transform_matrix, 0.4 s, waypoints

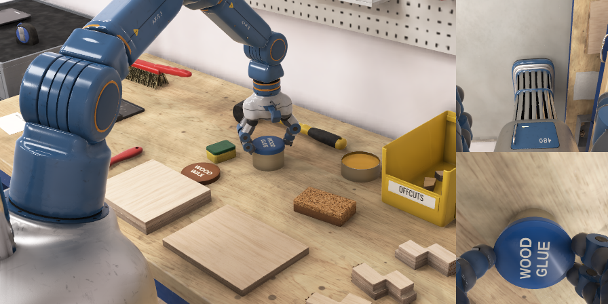R 174 -712 963, 0 0 -100, 58 82 0, 66, tips 0 -44 115, 17 44 117, -16 45 117. L 516 -7 1237, 0 0 -100, 0 -100 0, 115, tips 0 72 116, 15 -71 117, -15 -71 117. Camera -808 265 1656, 67 -58 -46, -68 -73 -6
right matrix: -0.817 0.576 -0.001 0.174 0.576 0.817 -0.002 -0.712 -0.001 -0.002 -1.000 0.963; gripper: 0.066; thumb: 0.000 -0.044 0.115; index: 0.017 0.044 0.117; middle: -0.016 0.045 0.117
left matrix: 1.000 0.000 0.001 0.516 0.000 -1.000 -0.001 -0.007 0.001 0.001 -1.000 1.237; gripper: 0.115; thumb: 0.000 0.072 0.116; index: 0.015 -0.071 0.117; middle: -0.015 -0.071 0.117

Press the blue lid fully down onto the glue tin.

right matrix: -0.818 0.575 -0.005 0.175 0.575 0.818 -0.008 -0.711 -0.001 -0.010 -1.000 0.965; gripper: 0.069; thumb: 0.000 -0.046 0.115; index: 0.017 0.045 0.117; middle: -0.016 0.046 0.117
left matrix: 1.000 0.000 0.001 0.516 0.000 -1.000 0.000 -0.007 0.001 0.000 -1.000 1.237
